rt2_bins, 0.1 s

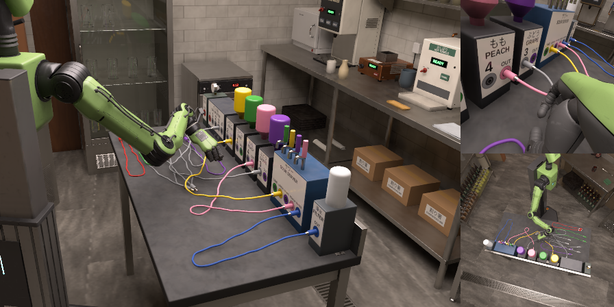R 395 -575 73, 20 -31 -93, -74 -67 6, 8, tips 18 31 106, 18 63 108, 6 44 74, -10 41 67. Base. Camera -1183 -737 845, 90 6 -42, 9 -100 4

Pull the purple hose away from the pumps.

0 128 128 128 128 128 128 233 128 128 128 128 128 128 128 128 128 128 128 128 128 128 128
